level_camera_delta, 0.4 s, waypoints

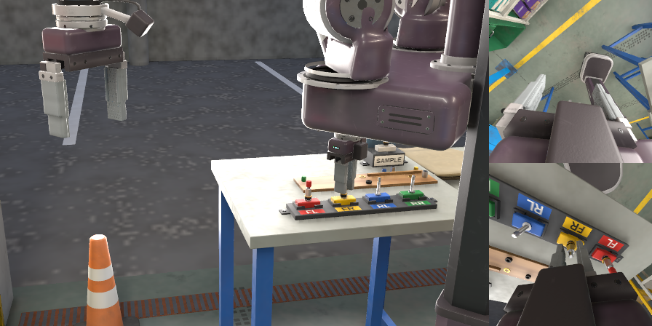R 245 505 1296, 0 100 1, -66 1 -75, 24. L -208 205 767, 0 100 0, 53 0 85, 94. Base. Camera 562, 0 33 94, 100 -1 0

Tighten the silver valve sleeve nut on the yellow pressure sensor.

R500499500500464500500 L500500500500500500500 B500500500
